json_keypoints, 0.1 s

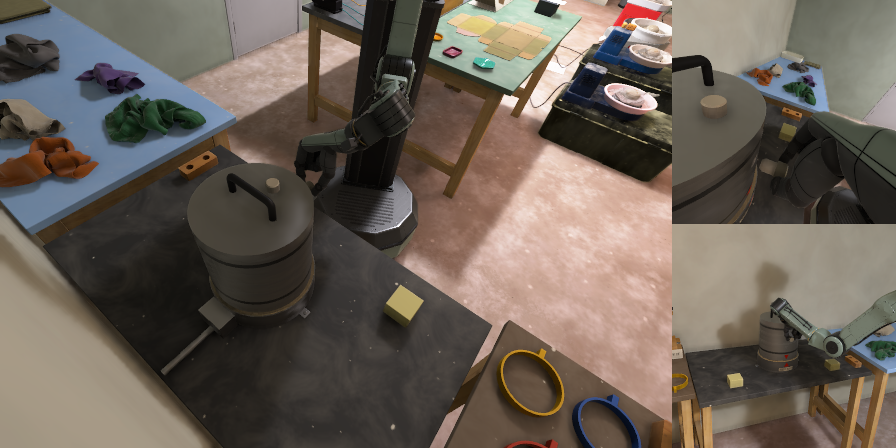R 683 -176 235, 29 -18 -94, -55 -84 -1, 11, tips 19 35 148, 21 75 150, 8 54 76, -13 51 67. Base. Camera 1261 -72 816, -63 -3 -78, -14 99 8
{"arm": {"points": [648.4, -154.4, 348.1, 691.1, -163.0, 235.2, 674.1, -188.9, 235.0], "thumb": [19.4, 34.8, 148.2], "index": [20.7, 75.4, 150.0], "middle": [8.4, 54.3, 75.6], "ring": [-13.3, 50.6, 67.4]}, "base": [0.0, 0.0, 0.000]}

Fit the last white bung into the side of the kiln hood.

{"arm": {"points": [655.8, -159.2, 347.6, 695.5, -172.3, 234.7, 684.6, -189.1, 234.6], "thumb": [21.3, 50.1, 144.3], "index": [22.8, 60.2, 145.5], "middle": [8.4, 53.7, 76.2], "ring": [-13.2, 50.3, 67.8]}}
